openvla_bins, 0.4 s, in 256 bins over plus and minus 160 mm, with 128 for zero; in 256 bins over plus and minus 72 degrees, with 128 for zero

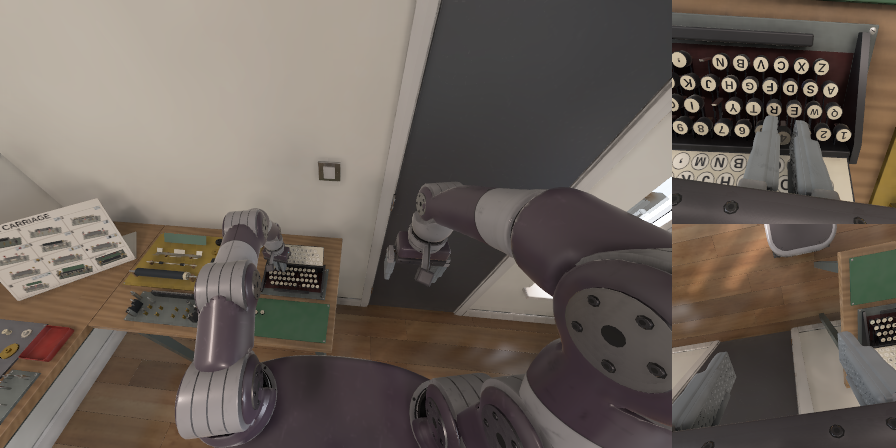R 172 115 553, 0 67 74, -100 -7 6, 94. L -229 179 995, 0 67 74, -97 -16 15, 14. Base. Camera 929, 0 -67 -74

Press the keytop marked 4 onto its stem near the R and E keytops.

128 128 128 128 128 128 255 128 131 131 128 128 128 27 128 128 128
